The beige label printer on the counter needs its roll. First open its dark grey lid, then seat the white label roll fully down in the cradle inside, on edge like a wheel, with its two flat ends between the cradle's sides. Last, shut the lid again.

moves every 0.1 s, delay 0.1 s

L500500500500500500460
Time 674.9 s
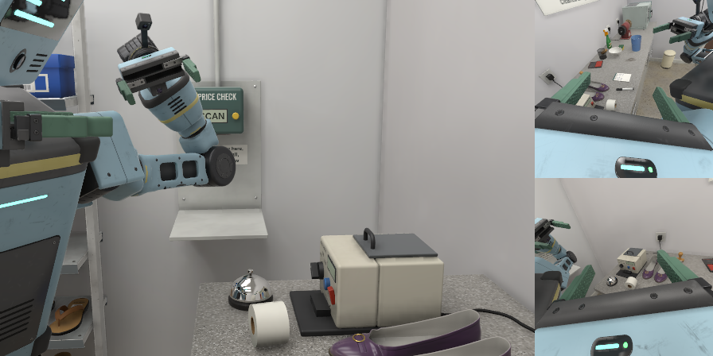C512 R450512398578506562563499422110e398569318 L458503480538529412409531471110e468552556

L507501497502499501460
L517502493505497502460
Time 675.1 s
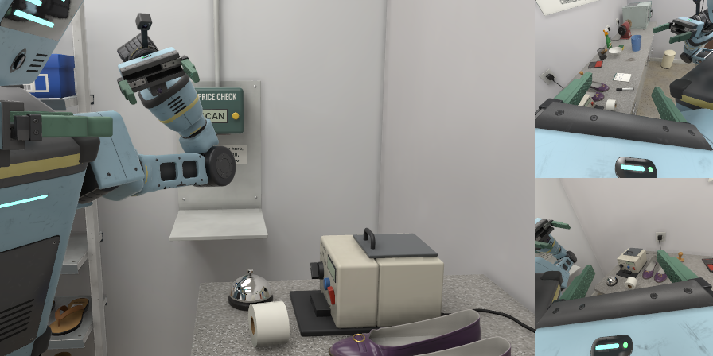C512 R450512398578506562563499422110e398569318 L459504479538530412409531471091e468552556

L529504488509495502460
L538507484512494503460
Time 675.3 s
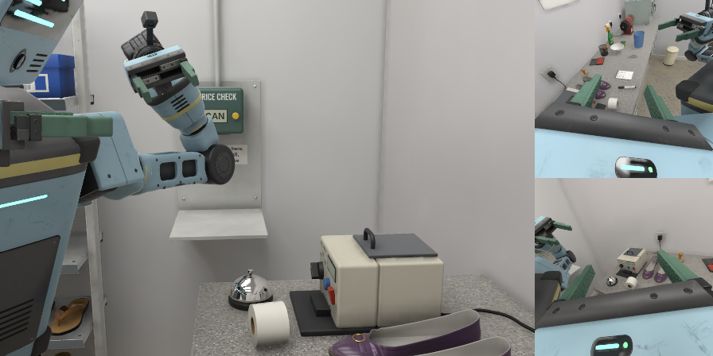C512 R450512398578506562563499422110e398569318 L465504477540536416410531470062e467549557

L544511482514493503460
L548515482516492503462
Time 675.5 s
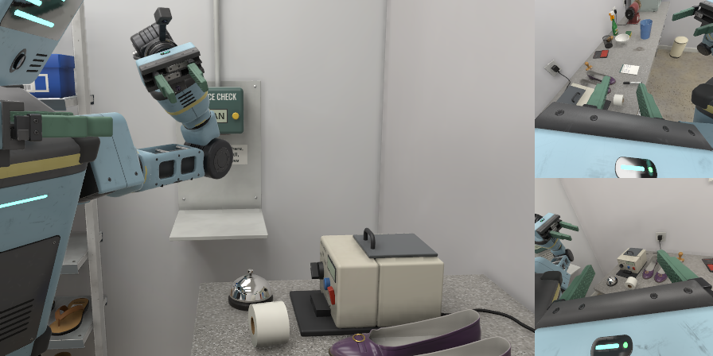C512 R450512398578506562563499422110e398569318 L472506474542543420410531469040e467546558

L548520485517492503500
L547524487517492502500
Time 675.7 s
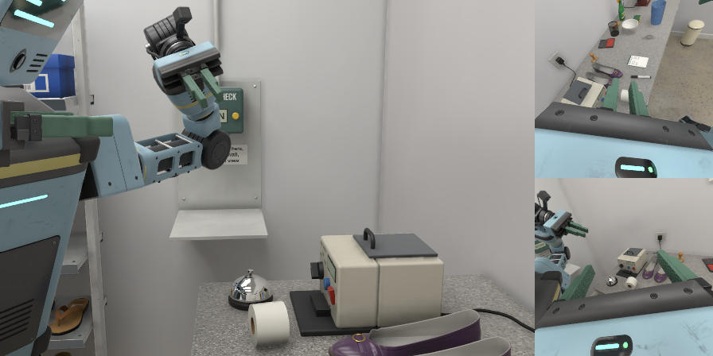C512 R450512398578506562563499422110e398569318 L485511469546556432412534468009e465536559

L546528490517493501500
L544531493518494501500
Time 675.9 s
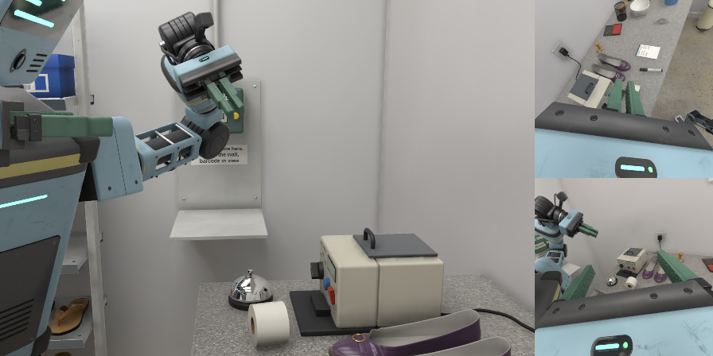C512 R450512398578506562563499422110e398569318 L492515467549563439413536467009e465533559

L542534496518495500500
L540536498519496500500
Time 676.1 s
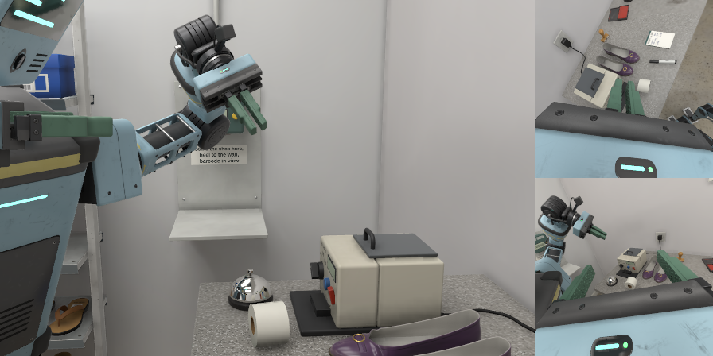C512 R450512398578506562562499422110e398569318 L504524465551572453414541470009e466524556

L537536502519496500500
L535537505519497499500e509481486
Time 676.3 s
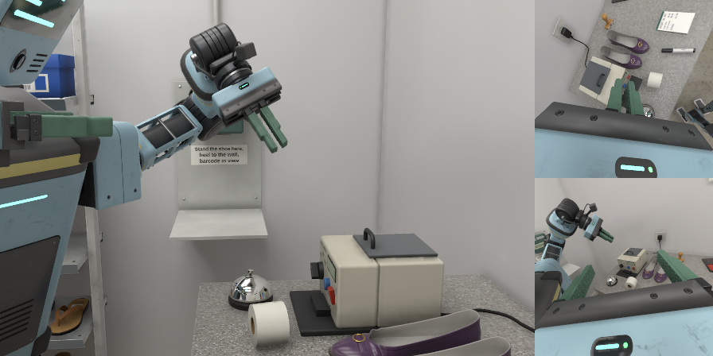C512 R450512398578506562562499422110e398569318 L512532466552578466415545473009e467518554

L532537507519498499500e511486486
L530537510519499499500e510486486
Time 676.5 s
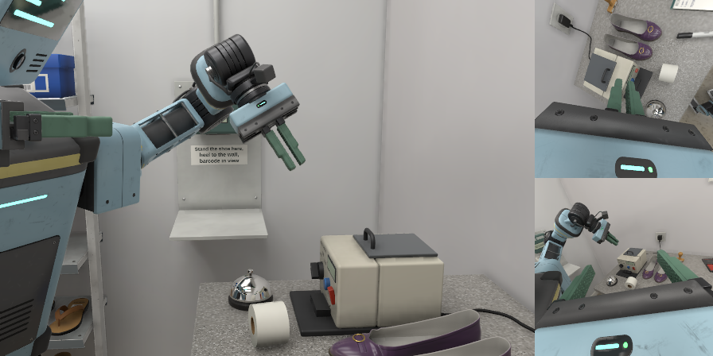C512 R450512398578506562562499422110e398569318 L519540467553582478416549479009e469515550

L527536511518500499500e510488486
L526535512517500499500
